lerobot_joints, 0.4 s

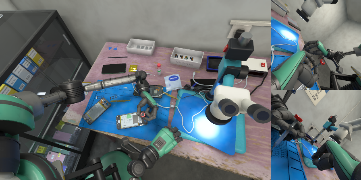R joints 24 21 -61 106 -42 -53 67, 494 46 50, 61 10 -79, 76 24 61, 0, tips 13 40 123, 21 48 125, 4 50 125, -12 51 122, -28 53 109. L joints 39 34 -39 60 127 -96 -20, 409 145 82, -81 -57 -15, -58 82 2, 0, tips 18 -38 106, 19 -54 107, 7 -45 63, -10 -43 56, -22 -41 51. Torso joints 246. Camera 362 -77 694, 13 52 -84, 88 -45 -15
{"right_j1.pos": 23.7, "right_j2.pos": 20.6, "right_j3.pos": -61.3, "right_j4.pos": 105.7, "right_j5.pos": -41.8, "right_j6.pos": -53.1, "right_j7.pos": 66.9, "right_grip.pos": 0, "right_thumb_x.pos": 13.1, "right_thumb_y.pos": 39.7, "right_thumb_z.pos": 123.1, "right_index_x.pos": 21.3, "right_index_y.pos": 48.3, "right_index_z.pos": 124.9, "right_middle_x.pos": 4.2, "right_middle_y.pos": 49.6, "right_middle_z.pos": 125.0, "right_ring_x.pos": -12.3, "right_ring_y.pos": 51.0, "right_ring_z.pos": 121.8, "right_little_x.pos": -27.8, "right_little_y.pos": 52.8, "right_little_z.pos": 109.2, "left_j1.pos": 38.9, "left_j2.pos": 34.5, "left_j3.pos": -38.5, "left_j4.pos": 59.5, "left_j5.pos": 127.1, "left_j6.pos": -96.0, "left_j7.pos": -20.2, "left_grip.pos": 0, "left_thumb_x.pos": 18.4, "left_thumb_y.pos": -37.8, "left_thumb_z.pos": 105.8, "left_index_x.pos": 18.9, "left_index_y.pos": -54.3, "left_index_z.pos": 107.2, "left_middle_x.pos": 6.8, "left_middle_y.pos": -45.3, "left_middle_z.pos": 62.8, "left_ring_x.pos": -10.4, "left_ring_y.pos": -43.0, "left_ring_z.pos": 56.3, "left_little_x.pos": -21.8, "left_little_y.pos": -41.3, "left_little_z.pos": 51.1, "t1.pos": 246.0}

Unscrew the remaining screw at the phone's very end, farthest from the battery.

{"right_j1.pos": 23.8, "right_j2.pos": 20.6, "right_j3.pos": -61.2, "right_j4.pos": 105.9, "right_j5.pos": -41.6, "right_j6.pos": -53.2, "right_j7.pos": 66.7, "right_grip.pos": 0, "right_thumb_x.pos": 14.7, "right_thumb_y.pos": 42.4, "right_thumb_z.pos": 122.7, "right_index_x.pos": 22.0, "right_index_y.pos": 51.3, "right_index_z.pos": 124.9, "right_middle_x.pos": 4.3, "right_middle_y.pos": 49.6, "right_middle_z.pos": 124.6, "right_ring_x.pos": -12.3, "right_ring_y.pos": 50.9, "right_ring_z.pos": 121.8, "right_little_x.pos": -27.7, "right_little_y.pos": 53.4, "right_little_z.pos": 109.2, "left_j1.pos": 35.1, "left_j2.pos": 38.0, "left_j3.pos": -37.8, "left_j4.pos": 65.1, "left_j5.pos": 130.0, "left_j6.pos": -89.3, "left_j7.pos": -18.8, "left_grip.pos": 0, "left_thumb_x.pos": 19.7, "left_thumb_y.pos": -52.7, "left_thumb_z.pos": 97.7, "left_index_x.pos": 22.0, "left_index_y.pos": -39.5, "left_index_z.pos": 96.3, "left_middle_x.pos": 6.8, "left_middle_y.pos": -44.9, "left_middle_z.pos": 63.2, "left_ring_x.pos": -10.6, "left_ring_y.pos": -42.6, "left_ring_z.pos": 56.3, "left_little_x.pos": -21.2, "left_little_y.pos": -41.0, "left_little_z.pos": 51.7, "t1.pos": 244.8}
